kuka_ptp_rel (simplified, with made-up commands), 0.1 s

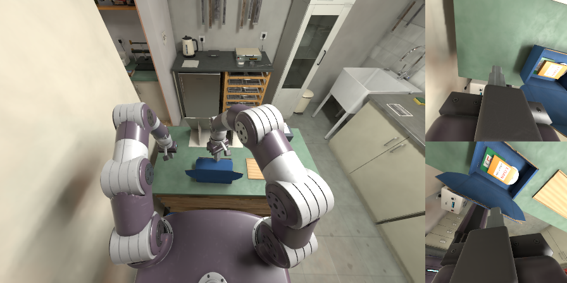R joints -23 21 38 79 4 47 -16, 421 -23 1145, -11 1 -99, 59 -80 -7, 0. L joints 7 46 17 91 1 23 -8, 495 244 1051, 7 0 -100, -1 -100 0, 0. Torso joints 923. Base. Head 0 52. Camera 16 1 1793, 62 0 -78, 0 -100 0

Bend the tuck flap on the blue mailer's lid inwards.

R: PTP_REL {A1 0.16, A2 0.93, A3 0.29, A4 -0.75, A5 -0.63, A6 -1.84, A7 0.24}
L: PTP_REL {A1 0.03, A2 -0.22, A3 0.10, A4 0.28, A5 0.04, A6 -0.21, A7 -0.07}
L: GRIP(0.4)
